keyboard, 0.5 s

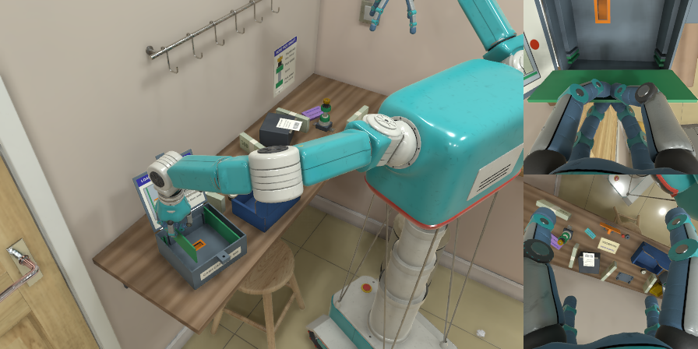R 353 476 1169, 0 100 0, -82 0 -57, 126, tips 0 -73 123, 72 0 123, 0 72 123, -72 0 123. L -224 852 750, -6 100 6, 100 7 -5, 2, tips 0 7 122, 8 0 123, 0 -8 122, -8 0 123. Base. Camera 1011, 0 66 75, 100 0 0

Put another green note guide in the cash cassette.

L> a2 f14 j2 x2 index -1 1 -1 ring 0 1 1
